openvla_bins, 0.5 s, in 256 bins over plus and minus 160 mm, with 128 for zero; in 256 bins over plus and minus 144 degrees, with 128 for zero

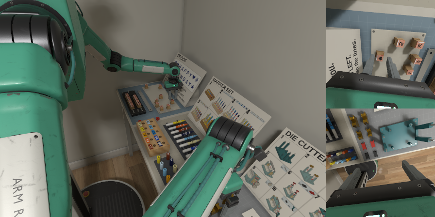R 131 227 493, -1 81 59, 34 56 -76, 110. L 66 -78 1265, -1 81 59, -96 16 -24, 32. Base. Camera 740, 1 -81 -59

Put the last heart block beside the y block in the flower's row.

128 128 128 128 128 128 255 128 144 142 128 128 128 74 128 128 128
